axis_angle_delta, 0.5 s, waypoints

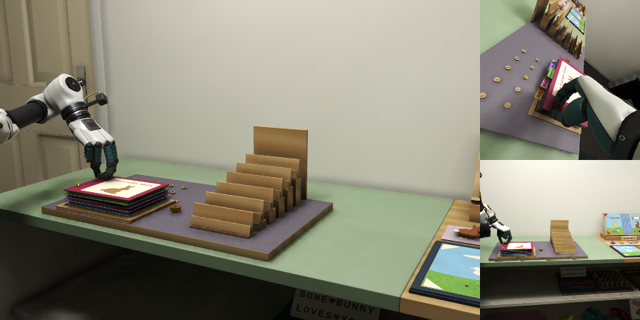R 372 -381 78, 0 0 -100, -39 -92 0, 17, tips 15 30 124, 24 62 125, 6 62 125, -10 43 56, -22 42 51. Base. Camera -793 -989 400, 95 21 -23, 21 -98 -1

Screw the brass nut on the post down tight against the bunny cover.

position: 0.0 0.1 -0.1; rotation: 0.00 -0.01 1.00 44.9; gripper: 3.1; thumb: 0.0 -0.7 0.0; index: 0.0 0.6 0.0; middle: 0.0 0.9 0.0; ring: 0.0 -0.2 0.4; little: 0.0 -0.1 0.4
base: 0.0 0.0 0.0
